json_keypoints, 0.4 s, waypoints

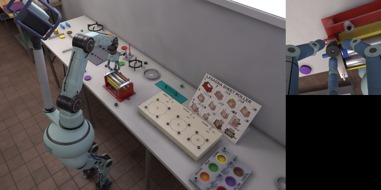R 477 169 149, 1 0 -100, -80 -60 -1, 36, tips 0 -26 147, 22 13 147, -22 12 146. Base. Camera -414 -1021 1250, 52 51 -69, 70 -71 0
{"arm": {"points": [475.9, 169.5, 269.2, 499.4, 185.9, 149.4, 454.7, 152.8, 149.0], "thumb": [0.0, -26.0, 146.6], "index": [22.5, 12.5, 146.7], "middle": [-22.5, 12.4, 146.4]}, "base": [0.0, 0.0, 0.000]}

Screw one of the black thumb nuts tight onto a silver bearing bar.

{"arm": {"points": [476.6, 169.1, 269.3, 483.7, 196.5, 149.3, 471.0, 141.9, 149.2], "thumb": [0.0, -26.1, 146.6], "index": [22.7, 12.8, 146.7], "middle": [-22.9, 12.5, 146.4]}, "base": [0.0, -0.5, 0.000]}
